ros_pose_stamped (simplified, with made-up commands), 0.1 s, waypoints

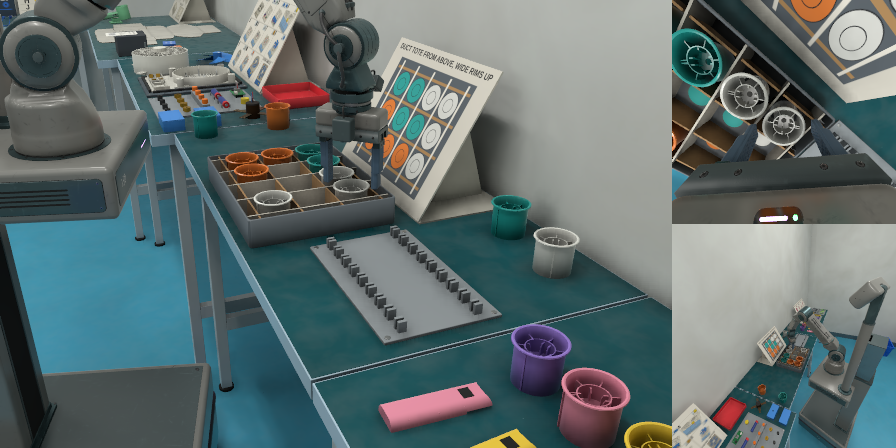R 554 -83 832, 0 0 -100, 87 -49 0, 77. Base. Camera 423 -1113 1236, 9 90 -43, 99 -10 -1
pose: {position: {x: 0.5536, y: -0.0828, z: 0.8325}, orientation: {x: 0.863, y: 0.505, z: 0.002, w: 0.001}}
gripper: {position: 0.0765}
base: {forward: 0.0000, left: 0.0000, turn_left: 0.000}

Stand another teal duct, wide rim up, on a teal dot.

pose: {position: {x: 0.5644, y: -0.0867, z: 0.8689}, orientation: {x: 0.864, y: 0.504, z: 0.001, w: 0.001}}
gripper: {position: 0.0785}
